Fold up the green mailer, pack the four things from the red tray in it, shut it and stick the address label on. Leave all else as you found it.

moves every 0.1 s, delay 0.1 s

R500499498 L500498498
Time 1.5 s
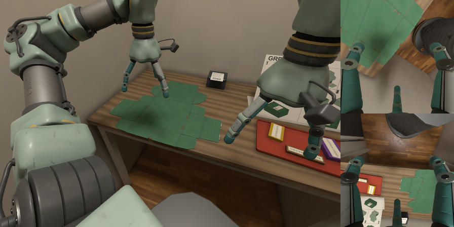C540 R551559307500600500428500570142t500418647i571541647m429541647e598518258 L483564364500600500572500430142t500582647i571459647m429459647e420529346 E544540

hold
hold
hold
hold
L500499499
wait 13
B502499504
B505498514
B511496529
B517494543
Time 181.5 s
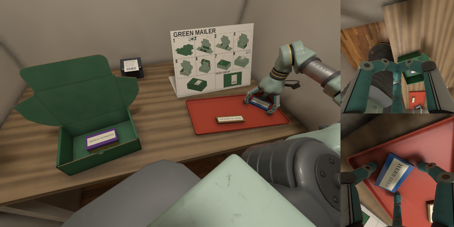C549 R608624375500600500435500424098t500443647i550529646m451529647e625566307 L381550291500600500445501584000t500508633i507496633m494496633e375514225 E464549

hold
hold
Rt500502500i495497500m504498500
Rm504498500
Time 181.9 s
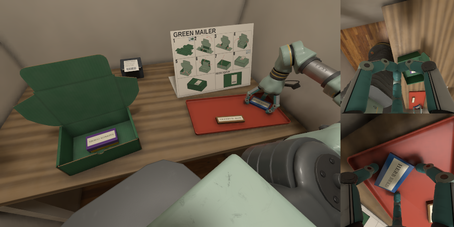C549 R608624375500600500435500424089t500447647i545526646m454527647e625567307 L381550291500600500445501584000t500508633i507496633m494496633e375514225 E464549

Rt500496500i496497500m504498500
Ri496497500m504497500
Ri496498499m504497500
Ri496498498m504497500
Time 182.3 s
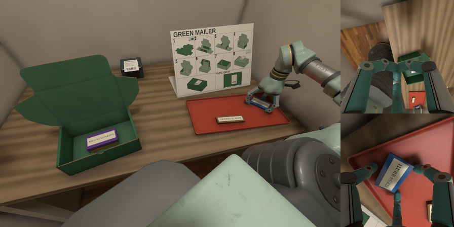C549 R608624375500600500435500424084t500444647i540523646m458524647e625567307 L381550291500600500445501584000t500508633i507496633m494496633e375514225 E464549

Ri496498497m504498499
Ri495497494m505498498
Ri495498494m504498496
Ri496498494m505497494
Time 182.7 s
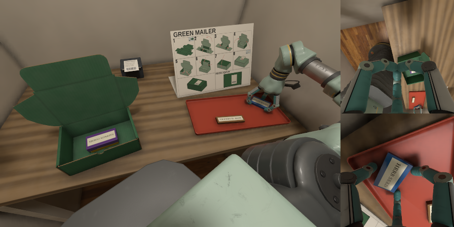C549 R608624375500600500435500424076t500444647i534519642m463522645e625567307 L381550291500600500445501584000t500508633i507496633m494496633e375514225 E464549

Ri496498494m504498494
Ri496498494m504498494
Ri496498496m504498494
Ri496497498m504497494
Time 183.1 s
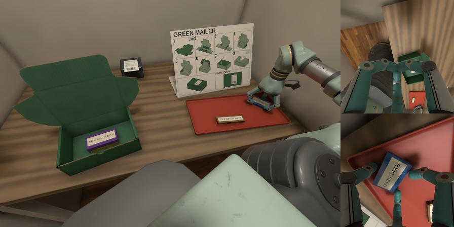C549 R608624375500600500435500424067t500444647i528517634m469518638e625567307 L381550291500600500445501584000t500508633i507496633m494496633e375514225 E464549

Ri496497499m504497496
Ri496498500m504497498
Ri495497500m504498499
Rt500497500i495497500m505497500
